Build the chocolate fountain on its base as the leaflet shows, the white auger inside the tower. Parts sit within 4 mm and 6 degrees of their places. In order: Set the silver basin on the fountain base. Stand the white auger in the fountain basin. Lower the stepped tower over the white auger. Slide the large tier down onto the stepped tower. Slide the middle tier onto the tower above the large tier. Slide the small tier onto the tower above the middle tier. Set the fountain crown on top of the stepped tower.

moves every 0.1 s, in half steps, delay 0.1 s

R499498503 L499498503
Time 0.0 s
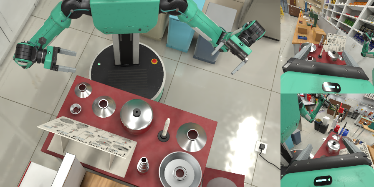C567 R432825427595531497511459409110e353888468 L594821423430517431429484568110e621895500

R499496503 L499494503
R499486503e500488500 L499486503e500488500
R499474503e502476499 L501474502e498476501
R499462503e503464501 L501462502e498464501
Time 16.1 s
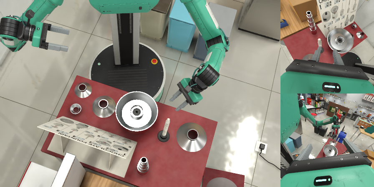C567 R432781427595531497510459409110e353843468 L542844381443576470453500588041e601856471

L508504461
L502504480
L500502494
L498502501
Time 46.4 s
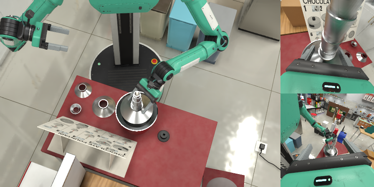C567 R432781427595531497511459409110e353843468 L499868390441558443430500572085e602860478

hold
R505522502 L516484516
R508550499 L533468529500502500500
R515580499501502502500 L555456538500504500500e563458517
R516600499501506504497 L572454537502508499500
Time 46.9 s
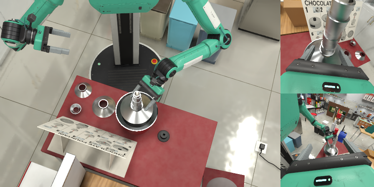C567 R433788427595531497510459409110e354847471 L503864394441558444431500572085e606858480

R518610496504510507500 L588458523501514497500
R517614494507514508500 L600462508503522497500
R516614492508516510500 L605468498504530494500
R514616493508518510494e529538579 L601472497504534494500
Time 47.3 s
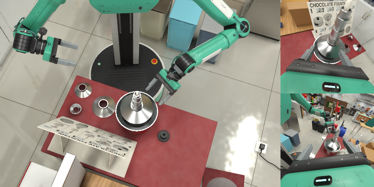C567 R437811425593535491504463407107e360859487 L522856398436560452440500580085e624842485

R513616494509522514500e528532577 L583478497504536494500
R511612494511526515495 L561482500504538494500
R510608492516528516500 L543486502502540493500
R508602491518530515496 L535490505502540493500
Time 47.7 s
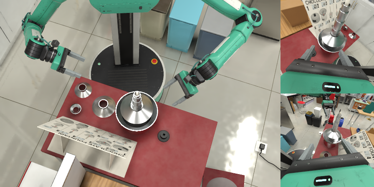C567 R439835423587544479492470405096e365866503 L538852397429564472463500593085e634827487

R506592494518532515500 L537492502502540493500
R505584496518532517495e524514538 L546492499502538493500
R506582498520532516500 L560488496500530494500
R509584497522532514496 L568484494501520496500
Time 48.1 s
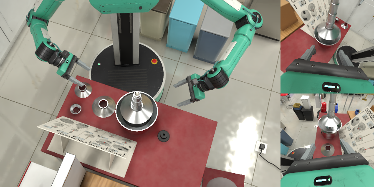C567 R441855421575557467473482405087e369868514 L547850397427568493490500599085e633825482

R511592496521530512500 L558486495501510497500
R513602495521528512496e546524524 L539490495
R515608495520526510500e555526524 L518496498499500498500
R520608495518524509500e554524522
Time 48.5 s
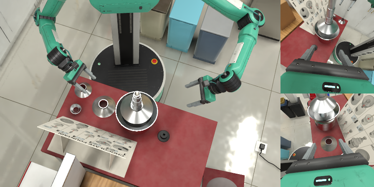C567 R444878419561569462452495412079e380874522 L558848395428569497497500600085e634822482

R520600495515518506500e548520515
R519586494510512503500e541516509
R516564492505506502500e532512502
R515542495
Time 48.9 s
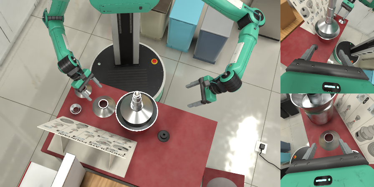C567 R449897417556574462444500417079e388877524 L558848395428570497496500600085e634822482

R509522497
R504508499
hold
hold
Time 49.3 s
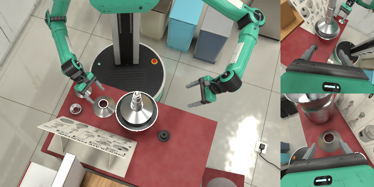C567 R450900417555574462444500417079e390878524 L558848395428570497496500600085e634822482

hold
hold
hold
R497498503 L496498501
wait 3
R507514489502502499500
R517530475
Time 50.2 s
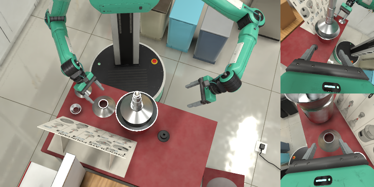C567 R450900417555574462444500417079e390878523 L558848395428570497496500600085e634822482

R528540469 L498498501
R531544474
R528536482
R518524490
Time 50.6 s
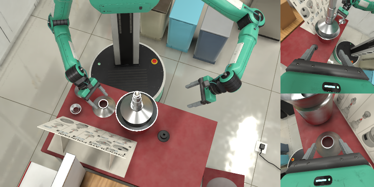C567 R456909410555575463443501418079e396880518 L558848395428570497496500600085e634822482

R509512495
hold
R500500500
R498498501500500500460
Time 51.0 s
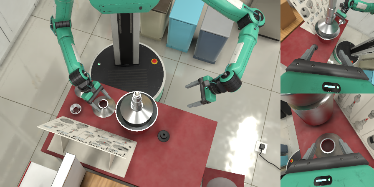C567 R458912409555575463443501418079e397881518 L558848395428570497496500600085e634822482

hold
hold
R499500503
hold
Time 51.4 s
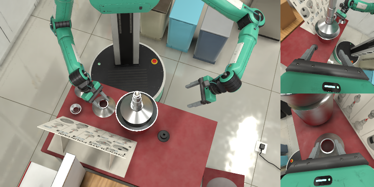C567 R458912409555575463443501418050e397881517 L558848395428570497496500600085e634822482

hold
R497478503
R494452502e501500491
R492422501
R488404502
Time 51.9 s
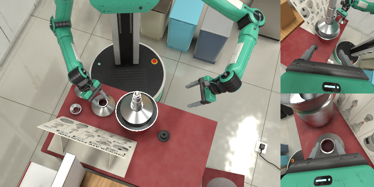C567 R457903409555575463443501418050e396880516 L558848395428570497496500600085e634822482

R487392500
R490390497e495500453
R496390495e501502442
R502390493e506500430
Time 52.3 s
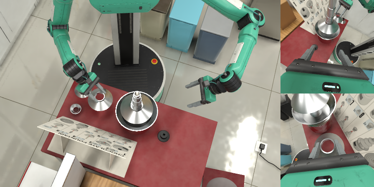C567 R455883409555575463443501418050e394880510 L558848395428570497496500600085e634822482

R508390491e508498417
R511390490e513494409
R517390488e497482393
R523392486e465460379
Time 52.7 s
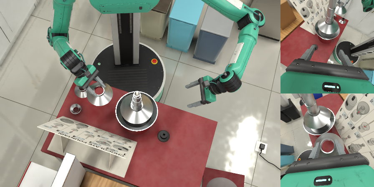C567 R458861407555575463444501417050e396880495 L558848395428570497496500600085e634822482

R526396485e459448373
R528398484e464436371
R537398483e466422368
R544400481e468406369
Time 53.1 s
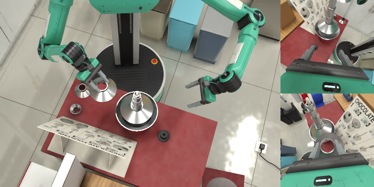C567 R465837403555575463444501417050e387865462 L558848395428570497496500600085e634822482

R552404478e483402375
R557410476e503404385
R566420476e529414399
R576428474
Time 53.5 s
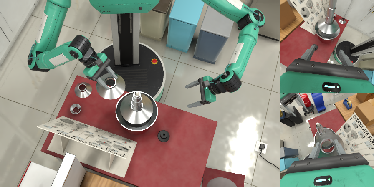C567 R475820398555575463444501417050e385850443 L558848395428570497496500600085e634822482

R586444475
R593464475
R589500476
R576534482
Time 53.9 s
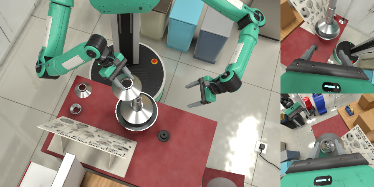C567 R496811392555575464444501417050e403838426 L558848395428570497496500600085e634822482

R544558491
R513568500e498544532
R497560503
R495544504
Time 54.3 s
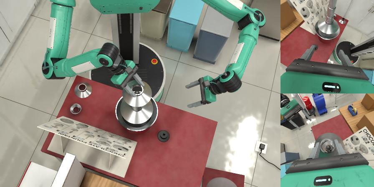C567 R502823390555575464444501417050e406843429 L558848395428570497496500600085e634822482

R497522503498500501500
R499510503
L499498503
hold
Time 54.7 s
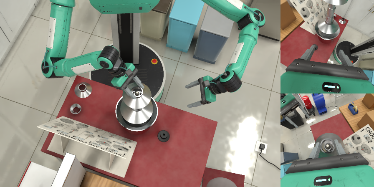C567 R502828390555575463444501417050e404846432 L558848395428570497496500600085e634822482

hold
hold
hold
R497516503
R498536505
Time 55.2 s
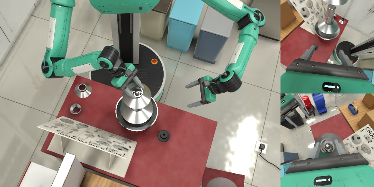C567 R502828390555575463444501417050e404846432 L558848395428570497496500600085e634822482

R498550505
R497552503
R497546503
R497534503
